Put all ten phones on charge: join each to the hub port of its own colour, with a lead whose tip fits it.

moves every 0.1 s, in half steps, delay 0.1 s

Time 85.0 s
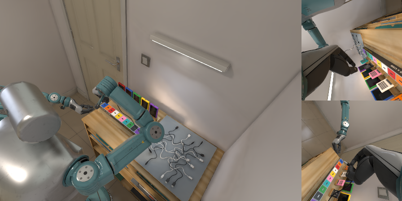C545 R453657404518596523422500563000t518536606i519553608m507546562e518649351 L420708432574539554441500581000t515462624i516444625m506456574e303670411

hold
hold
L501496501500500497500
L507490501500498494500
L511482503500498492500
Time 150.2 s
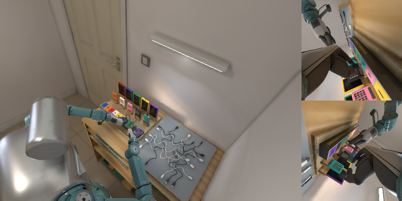C545 R505725409561523576422501563011t517528607i518566608m507543574e516711289 L478738435556549567423503563003t516467624i516442625m507455563e363716432

L499508502497500497500
L497508501494500493500
hold
L497504501499500497500
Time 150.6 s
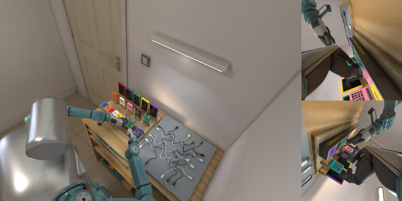C545 R505725409561523576422501563011t517528607i518566608m507543574e516711289 L478739435558549565423507563003t515467624i516442625m507455563e361717430

L499502502
hold
hold
L499504502496500498500
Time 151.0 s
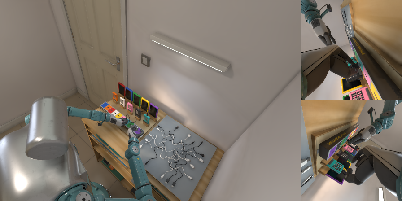C545 R505725409561523576422501563011t517528607i518566608m507543574e516711289 L478739435558548565423507563003t515467624i516442625m507455563e361717430

L497504501493500495500
L498506499496500494500
L498508499497500497500
hold
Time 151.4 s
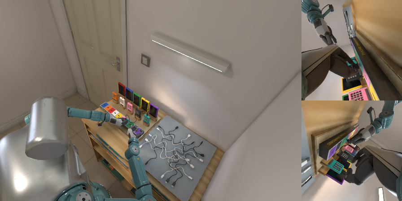C545 R505725409561523576422501563011t517528607i518566608m507543574e516711289 L477739434560548564423512563003t515467624i516442625m507455563e360718429

L499506502
hold
hold
L497506501498498499500
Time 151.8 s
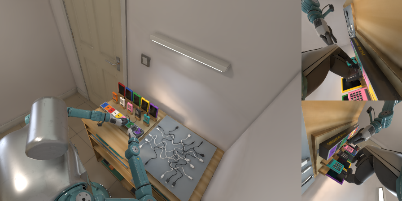C545 R505725409561523576422501563011t517528607i518566608m507543574e516711289 L477740435560548564424512563003t514466624i516442625m507455563e359718429

L497508501t504474489i505526488
L500510500498500499500
L500512500
hold
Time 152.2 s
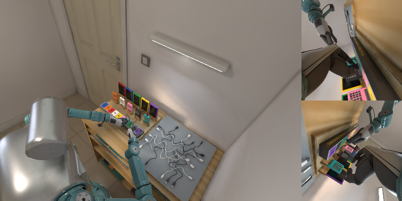C545 R505725409561523576422501563011t517528607i518566608m507543574e516711289 L477740434561548563424514563003t513466624i516442626m507455563e359718428

L497510501
hold
Lt507475490
Lt508474489i506528486
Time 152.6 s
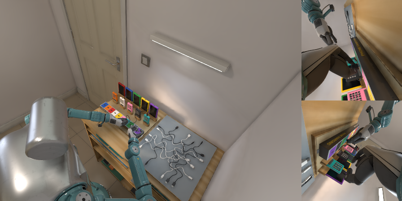C545 R505725409561522576422501563011t517528607i518566608m507543574e516711289 L477740434561548563424514563002t512466623i516441626m507455563e359719428

L497510503496500498500t508473488i506529485
L497510503493500495500t507472488
L497512503493500495500t507472488
L497514501
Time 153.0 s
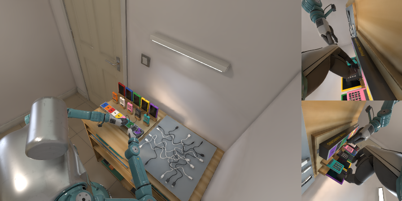C545 R505725409561522576422501563011t517528607i518566608m507543574e516711289 L477740434563547562424518563002t513466623i516442626m507455563e358719428

L497514501497498501500
hold
hold
L500512504502500505500
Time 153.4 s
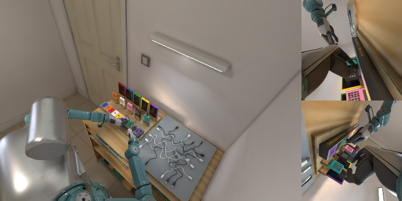C545 R505725409561522576422501563011t517528607i518566608m507543574e516711289 L477741434563547562424520562002t513466623i516442625m507455563e358720427

L500512504503500508500t509469486i507532484
L499512502t509469485i507533483
L496512498502500505500t509468485
L498512499
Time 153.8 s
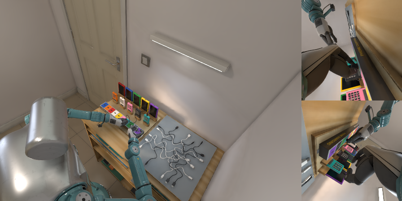C545 R505725409561522576422501563011t517528607i518566608m507543574e516711289 L477741435562548563424516563002t514465623i516441626m507455563e358719427

L499512502
hold
L499510502
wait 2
L499506502t504483494i503518493
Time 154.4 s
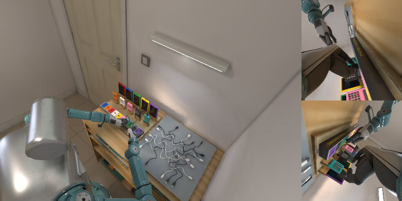C545 R505725409561522576422501563011t517528607i518566608m507543574e516711289 L477741434562547563424515563002t514465623i516441626m507455563e359719428

L502502501t501500500i500501500
L502500501t500501500i500499500
Lt500501500i500499500
L500494500506498507500t500501500i500498500
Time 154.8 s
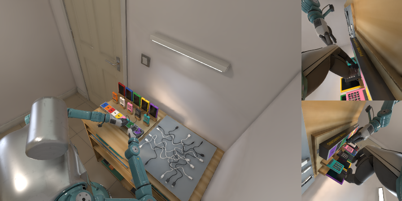C545 R505725409561523576422501563011t517528607i518566608m507543574e516711289 L477741434561548563424515563005t513468624i515439626m507455563e359719428

L501486498513498512500t501502500i500498500
L502480496516500513500t501505500i499494499m500500502
L500480496514500512500i499496499m500501507
L499488497510500508500m500500505
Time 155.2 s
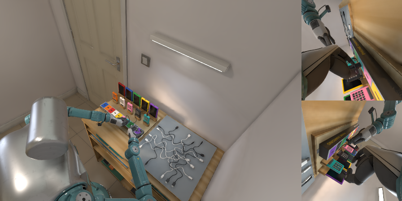C545 R505725409561523576422501563011t517528607i518566608m507543574e516711289 L477738434557547567423503563011t514471624i515435626m507455564e361717430

Lt501501501m500500503
Lm500500502
hold
Li500501500m500500502
Lm500500502
hold
Lm499500502
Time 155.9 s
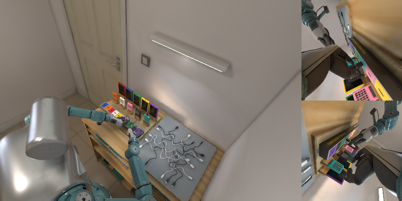C545 R505725409561523576422501563011t517528607i518566608m507543574e516711289 L477737434556547569422500563013t515473625i515434625m507456571e362717431

Lm499500502
Lm500500502
Rt499497500i499503500 Lt500502500i500498500m500500502
L498496495
Rt500497500 L495490491i500498500
Ri500501500 L490480487
